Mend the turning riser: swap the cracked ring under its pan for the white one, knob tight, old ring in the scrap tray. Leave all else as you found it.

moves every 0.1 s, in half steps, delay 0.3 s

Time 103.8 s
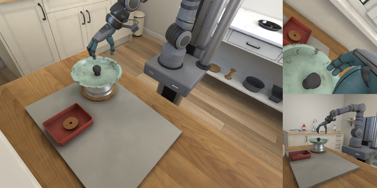C547 R474594380500600500414500450060t512503604i518576605m503575605e560527435

R530486519
hold
hold
R498500500
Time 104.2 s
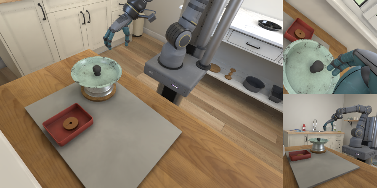C547 R487588389499600500414499450060t512503604i518576605m503575605e575531443

hold
hold
hold
hold
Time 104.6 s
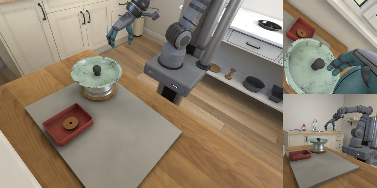C547 R489587390500600500414500450060t512503604i518576605m503575605e577532444

hold
hold
hold
hold
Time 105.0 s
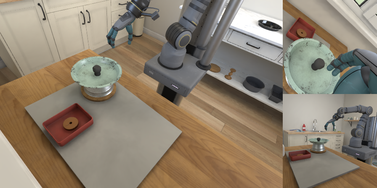C547 R489587390500600500414500450060t512503604i518576605m503575605e577532444

hold
hold
hold
hold
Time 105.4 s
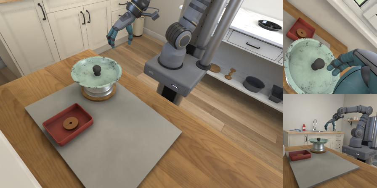C547 R489587390500600500414500450060t512503604i518576605m503575605e577532444

done
